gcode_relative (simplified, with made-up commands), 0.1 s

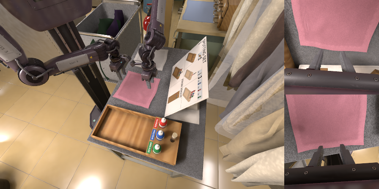R 168 143 88, 14 0 -99, 43 -90 6, 42. L 346 225 87, 14 0 -99, -43 90 -6, 41. Base. Camera 699 -119 701, -45 34 -83, 67 74 -6

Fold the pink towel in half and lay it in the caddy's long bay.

T1 G91 G1 X0.2 Y-0.6 Z-14.5 A-0.1 B1.9 C0.0 S41.5
T2 G91 G1 X0.8 Y-0.3 Z-14.4 A0.0 B1.9 C0.0 S41.5
